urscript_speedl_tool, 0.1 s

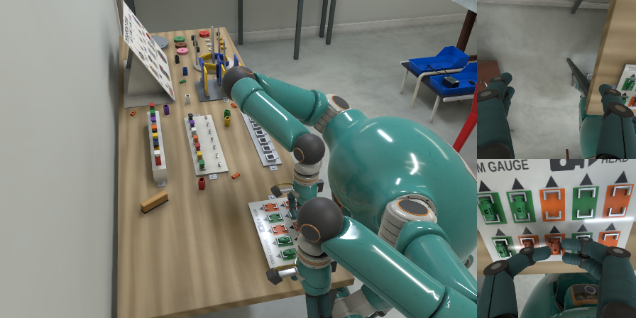R 159 817 783, 0 100 0, -21 0 98, 14, tips 0 -16 129, 12 15 131, -12 15 131. L 128 725 474, 1 100 0, -20 0 98, 126, tips 0 75 145, 12 -74 147, -12 -74 147. Base. Camera 1640, 0 61 79, 100 0 0

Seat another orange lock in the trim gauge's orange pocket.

speedl(in_tool([0.045, 0.081, -0.036, 0.00, 0.00, 1.03]), a=5) # right
rq_move(199) # right
set_thumb([0.000, -0.023, 0.003]) # right
set_index([0.000, 0.018, 0.001]) # right
set_middle([0.000, 0.021, 0.005]) # right
speedl(in_tool([0.000, 0.000, 0.000, 0.00, 0.00, 0.00]), a=5) # left
rq_move(0) # left
set_thumb([0.000, 0.000, 0.000]) # left
set_index([0.000, 0.000, 0.000]) # left
set_middle([0.000, 0.000, 0.000]) # left
set_base([0.000, 0.000, 0.00])
